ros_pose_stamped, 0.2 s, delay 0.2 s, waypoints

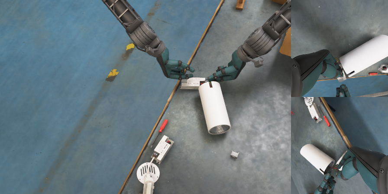R 475 217 78, -22 96 -16, 37 -7 -93, 2, tips 15 34 125, 16 59 125, 7 44 74, -10 40 66. L 462 297 66, 60 -77 -22, 13 -17 98, 0, tips 15 -42 125, 16 -52 126, 7 -44 68, -10 -41 61. Base. Camera 1242 498 1352, -42 -27 -87, -42 90 -8
right_pose: {position: {x: 0.4753, y: 0.2169, z: 0.0783}, orientation: {x: -0.730, y: -0.217, z: -0.040, w: 0.646}}
right_gripper: {position: 0.0019}
right_thumb: {thumb_x: 0.0155, thumb_y: 0.0345, thumb_z: 0.1245}
right_index: {index_x: 0.0158, index_y: 0.0591, index_z: 0.1254}
right_middle: {middle_x: 0.0065, middle_y: 0.0436, middle_z: 0.0737}
right_ring: {ring_x: -0.0097, ring_y: 0.0405, ring_z: 0.0659}
left_pose: {position: {x: 0.4620, y: 0.2967, z: 0.0659}, orientation: {x: 0.738, y: 0.252, z: 0.208, w: 0.591}}
left_gripper: {position: 0.0000}
left_thumb: {thumb_x: 0.0148, thumb_y: -0.0422, thumb_z: 0.1253}
left_index: {index_x: 0.0165, index_y: -0.0520, index_z: 0.1257}
left_middle: {middle_x: 0.0065, middle_y: -0.0440, middle_z: 0.0682}
left_ring: {ring_x: -0.0100, ring_y: -0.0411, ring_z: 0.0608}
base: {forward: 0.0000, left: 0.0000, turn_left: 0.000}

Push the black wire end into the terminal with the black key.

right_pose: {position: {x: 0.4766, y: 0.2147, z: 0.0772}, orientation: {x: -0.725, y: -0.295, z: -0.061, w: 0.620}}
right_gripper: {position: 0.0024}
right_thumb: {thumb_x: 0.0154, thumb_y: 0.0345, thumb_z: 0.1242}
right_index: {index_x: 0.0160, index_y: 0.0592, index_z: 0.1257}
right_middle: {middle_x: 0.0065, middle_y: 0.0437, middle_z: 0.0738}
right_ring: {ring_x: -0.0097, ring_y: 0.0403, ring_z: 0.0653}
left_pose: {position: {x: 0.4618, y: 0.2967, z: 0.0659}, orientation: {x: 0.738, y: 0.252, z: 0.208, w: 0.591}}
left_thumb: {thumb_x: 0.0148, thumb_y: -0.0493, thumb_z: 0.1228}
left_index: {index_x: 0.0176, index_y: -0.0435, index_z: 0.1226}
left_middle: {middle_x: 0.0065, middle_y: -0.0440, middle_z: 0.0680}
left_ring: {ring_x: -0.0099, ring_y: -0.0406, ring_z: 0.0613}
base: {forward: 0.0000, left: -0.0001, turn_left: 0.000}
